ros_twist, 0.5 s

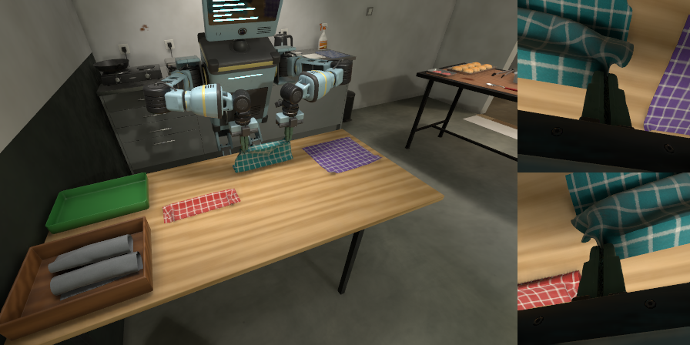R 442 -112 141, -5 0 -100, 2 100 0, 2. L 438 99 138, -6 0 -100, 1 100 0, 3. Base. Camera 1342 -362 681, -76 26 -59, 35 94 -4

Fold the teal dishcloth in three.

right_twist: {linear: {x: -0.060, y: 0.002, z: -0.046}, angular: {x: 0.00, y: 0.00, z: 0.00}}
right_gripper: {position: 0.000}
left_twist: {linear: {x: -0.061, y: 0.002, z: -0.046}, angular: {x: 0.00, y: 0.00, z: 0.00}}
left_gripper: {position: 0.006}
cmd_vel: {linear: {x: 0.000, y: 0.000}, angular: {z: 0.000}}
